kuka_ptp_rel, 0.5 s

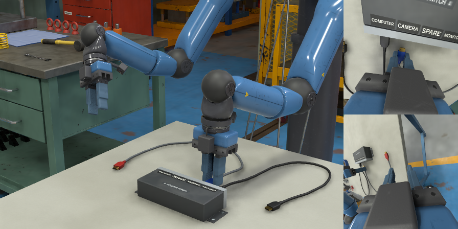R joints 9 30 90 35 -100 1, 655 -175 112, 33 52 -79, 15 -85 -50, 36. L joints 2 29 84 -1 -109 8, 610 232 26, 7 1 -100, 17 -99 0, 19. Torso joints 643. Camera 1425 1035 594, -61 -71 -33, -75 66 -1

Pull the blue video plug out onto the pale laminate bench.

R: PTP_REL {A1 0.00, A2 -0.02, A3 0.06, A4 0.00, A5 -0.02, A6 0.02}
L: PTP_REL {A1 -0.06, A2 -1.52, A3 0.35, A4 0.00, A5 1.18, A6 0.07}
L: GRIP(0.4)
